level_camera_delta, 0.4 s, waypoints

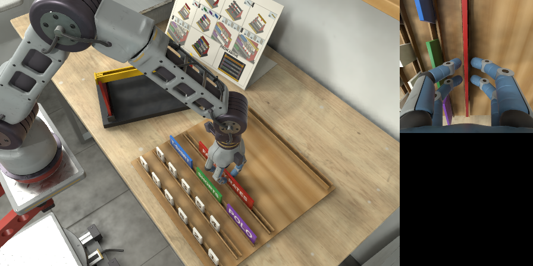R 68 850 498, 0 100 0, 81 0 59, 16, tips 18 -16 147, 18 16 147, -18 15 146, -18 -16 146. Base. Camera 900, 0 80 60, 100 0 0

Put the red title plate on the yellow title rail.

R500499500500500500490t500505500i500495500m500496500r500505500 B500500500
